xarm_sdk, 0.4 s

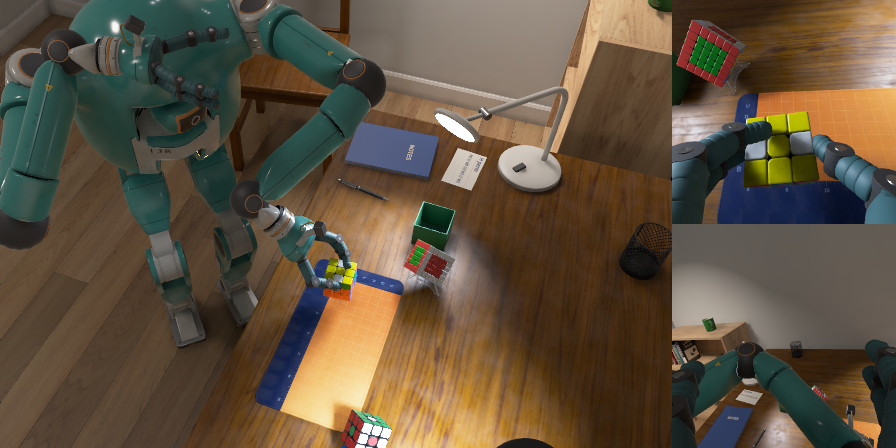R 393 48 497, 43 90 -9, 89 -43 -12, 126, tips 0 -75 146, 12 74 147, -12 74 147. L 591 180 101, 45 55 -70, 68 -72 -12, 40, tips 0 30 145, 12 -17 144, -12 -36 147. Camera 1262 -156 1136, -58 28 -76, 43 90 1
right.set_servo_cartesian([393.4, 48.0, 497.1, -127.0, -81.4, 11.4])
right.set_gripper_position(850)
right.move_thumb(0.0, -74.9, 145.6)
right.move_index(11.5, 73.6, 146.7)
right.move_middle(-11.5, 73.6, 146.7)
left.set_servo_cartesian([590.9, 180.3, 101.0, -169.9, -44.7, 36.5])
left.set_gripper_position(268)
left.move_thumb(0.0, 30.2, 145.1)
left.move_index(11.5, -17.4, 143.7)
left.move_middle(-11.5, -36.1, 147.0)

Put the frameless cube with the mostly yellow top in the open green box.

right.set_servo_cartesian([393.2, 48.1, 497.1, -127.1, -81.4, 11.5])
left.set_servo_cartesian([544.0, 262.2, 128.9, -169.4, -44.4, 32.2])
left.set_gripper_position(168)
left.move_thumb(0.0, 15.4, 141.4)
left.move_index(11.5, -17.0, 143.5)
left.move_middle(-11.5, -15.4, 142.6)
